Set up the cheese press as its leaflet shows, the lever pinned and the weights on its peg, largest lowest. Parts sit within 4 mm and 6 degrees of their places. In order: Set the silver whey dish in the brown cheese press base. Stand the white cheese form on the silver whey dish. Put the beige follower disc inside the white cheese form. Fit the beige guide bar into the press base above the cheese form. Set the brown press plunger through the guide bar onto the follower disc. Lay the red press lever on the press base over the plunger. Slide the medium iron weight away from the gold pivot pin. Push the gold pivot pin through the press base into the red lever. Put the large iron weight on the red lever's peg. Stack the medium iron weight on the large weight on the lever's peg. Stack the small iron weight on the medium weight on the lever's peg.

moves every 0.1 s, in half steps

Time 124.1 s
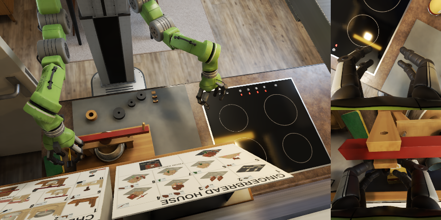C566 R434709291507593463598500518032t518476646i518524647m482524646r482476646e415681384 L576726359526590465419500441061t518539647i518462647m482461647r482538647e518701439

R499496494492500499500
R501494490488500497500
R503494488486498498500
R502496486484498498500
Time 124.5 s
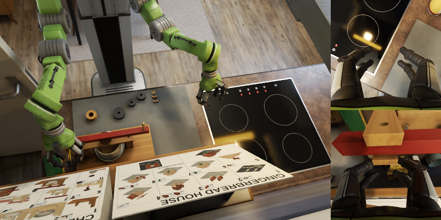C566 R435709288508589456598500519032t518476646i518524647m482524646r482476646e415683385 L576726359526590465419500441061t518539647i518462647m482461647r482538647e518701439

R502496486483498496500
R502496484483498496500
R502496484486500498500
R502496484486500498500
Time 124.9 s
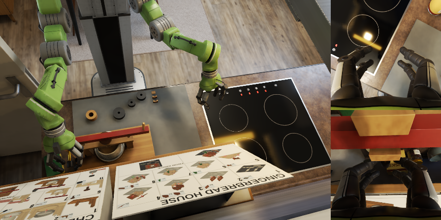C566 R436708284510584447598500519032t518476646i518524647m482524646r482476646e415687386 L576726359526590465419500441061t518539647i518462647m482461647r482538647e518701439

R502496486488500497500
R499498490492500499500
hold
hold
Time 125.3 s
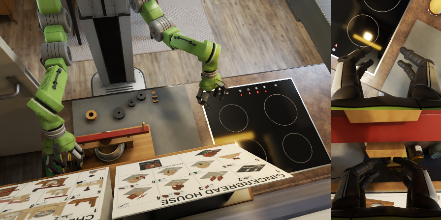C566 R436708282511581443598500519032t518476646i518524647m482524646r482476646e415689387 L576726359526590465419500441061t518539647i518462647m482461647r482538647e518701439

hold
Rt500504501i500494500m500495501r500505501
Rt500510501i500489500m500490501r500510501
Rt500505499i500491498m500492498r500508498
Rt500502500i500498500m500498500r500502500
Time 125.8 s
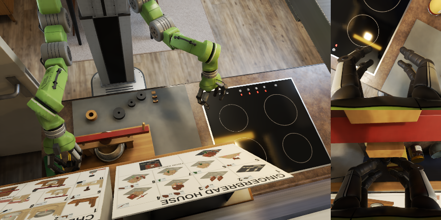C566 R436708282511581443598500519019t518482647i518517647m482516646r482484646e415689387 L576726359526590465419500441061t518539647i518462647m482461647r482538647e518701439

Rt500502499i500498499m500498499r500502499
Rt500510497i500489496m500490497r500510497
Rt500517494i500478491m500479491r500521491
Rt500521491i500471486m500474487r500526487
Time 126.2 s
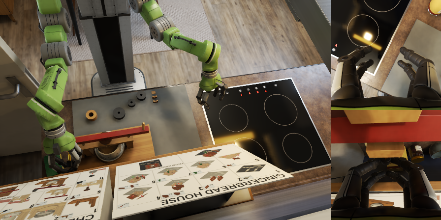C566 R436708282511581443598500519015t518485646i518516646m482506642r482494642e415689387 L576726359526590465419500441061t518539647i518462647m482461647r482538647e518701439

Rt500518492i500473488m500483492r500517492
Rt500516493i500476489m500488494r500512494
Rt500514494i500479491m500490496r500510496
Rt500513495i500481493m500492497r500508497
Rt500512495i500483493m500494497r500506497
R498498504t500510496i500484494m500495498r500505498
R499496508498498498500i500485495m500496499r500504499
R499494512t500509497i500486495m500497499r500503499
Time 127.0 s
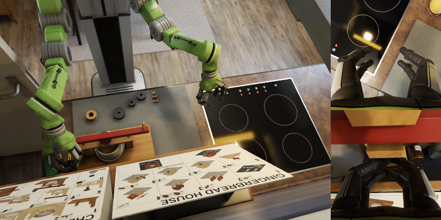C566 R436707282512581442598500520016t518484646i518517647m482506644r482494644e414689387 L576726359526590465419500441061t518539647i518462647m482461647r482538647e518701439

R498492514i500487495m500497499r500503499
R498490514t500508497i500488496m500498499r500502499
R497492512t500508497m500499499r500501499
R497492512502500500500t500507498i500489497
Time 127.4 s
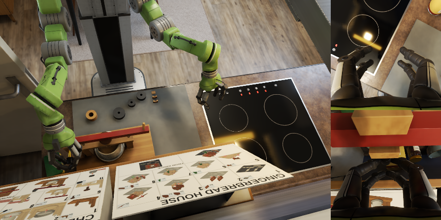C566 R436706285512580442598500520016t518484647i518517647m482507644r482493644e414690389 L576726359526590465419500441061t518539647i518462647m482461647r482538647e518701439

R497496512m500499500r500501500
R497498512504500502500i500489496
R497498512506500501500i500490496m500499500r500501500
R497496512t500506497i500491497m500501500r500499500
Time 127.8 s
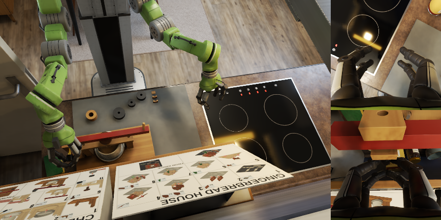C566 R436706287512582444598500520016t518483647i518516647m482507644r482493644e414689389 L576726359526590465419500441061t518539647i518462647m482461647r482538647e518701439

R495498511504500500500i500493497m500502500r500498500
R495500513506500501500t500506498i500493498
R495498513506500501500t500507498i500492497m500499500r500501500
R497498512504500502500t500509497i500487495m500495498r500505498
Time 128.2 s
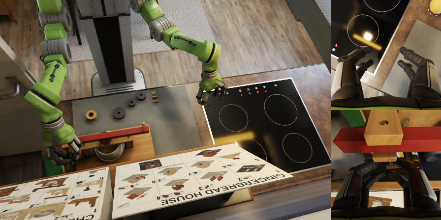C566 R435706289511584447598500520017t518484647i518517647m482508644r482492644e414688389 L576726359526590465419500441061t518539647i518462647m482461647r482538647e518701439

R497500510504500502500t500510496i500486495
R497500512506500501500t500509497i500487496m500497499r500503499
R497498512t501508497i500488496m500498499r500502499
R495498513504500500500i500489496m500499500r500501500
